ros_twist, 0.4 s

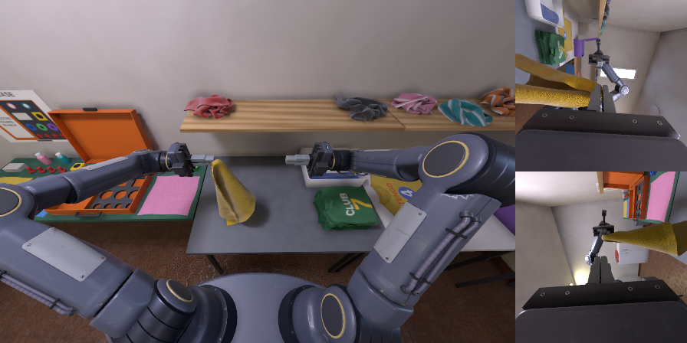R 456 -103 381, -1 100 3, -1 3 -100, 0. L 455 152 379, 0 -100 3, 1 3 100, 3. Base. Head 0 48. Camera 52 1 773, 67 0 -74, 0 -100 0

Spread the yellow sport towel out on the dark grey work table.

right_twist: {linear: {x: 0.000, y: 0.000, z: 0.000}, angular: {x: 0.00, y: 0.00, z: 0.00}}
right_gripper: {position: 0.005}
left_twist: {linear: {x: 0.000, y: 0.000, z: 0.000}, angular: {x: 0.00, y: 0.00, z: 0.00}}
left_gripper: {position: 0.000}
cmd_vel: {linear: {x: 0.000, y: 0.000}, angular: {z: 0.000}}
head: {pan: 0.00, tilt: 0.00}
